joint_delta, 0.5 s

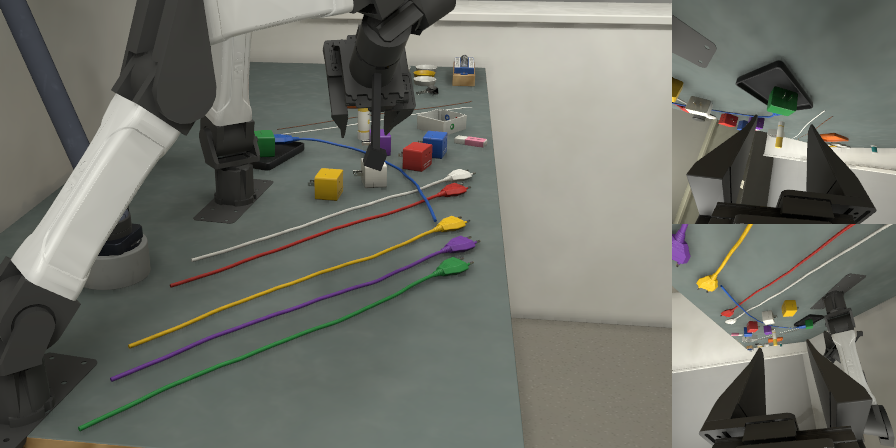R joints 50 40 44 68 46 -54, 314 148 982, -32 70 -64, -91 -42 -1, 56. L joints -137 -13 125 76 50 -103, -29 484 895, 51 40 -76, -61 79 2, 66. Camera 553 -894 1297, -24 89 -39, 97 26 -1

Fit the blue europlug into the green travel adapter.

done
